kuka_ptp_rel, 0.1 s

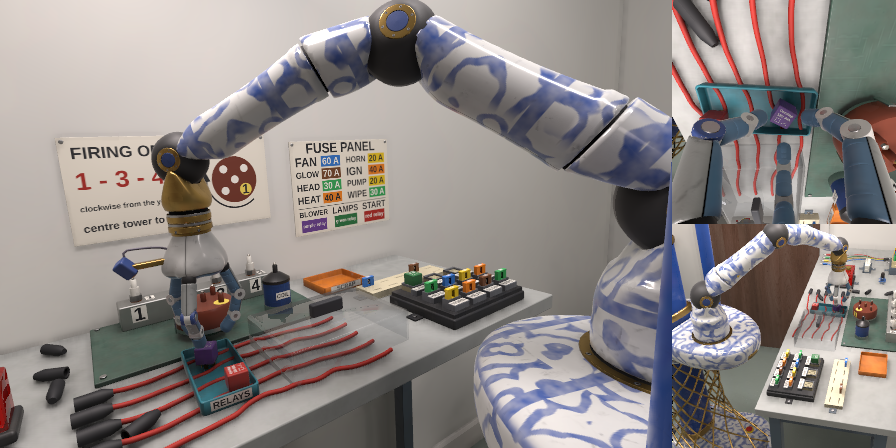R joints -46 49 22 72 -20 63 81, 358 488 64, 1 -1 -100, 98 -19 1, 43, tips 0 -29 146, 26 15 146, -26 15 146. Torso joints 542. Base. Camera -212 417 304, 96 -24 -17, -25 -97 -6

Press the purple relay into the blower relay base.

PTP_REL {A1 -0.11, A2 0.48, A3 -0.23, A4 0.13, A5 -0.06, A6 -0.64, A7 0.35}
GRIP(43.6)
